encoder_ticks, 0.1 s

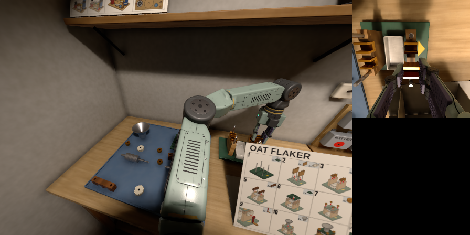R joints 5 112 93 71 69 95 -60, 677 -401 146, 0 0 -100, -27 -96 0, 29. Torso joints 602. Base. Camera 245 1 551, 83 1 -56, 1 -100 0
2101,3317,3103,2852,2828,3126,1367,29,602,0,0,2048

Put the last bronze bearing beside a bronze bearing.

2096,3307,3109,2867,2834,3112,1362,24,602,0,0,2048
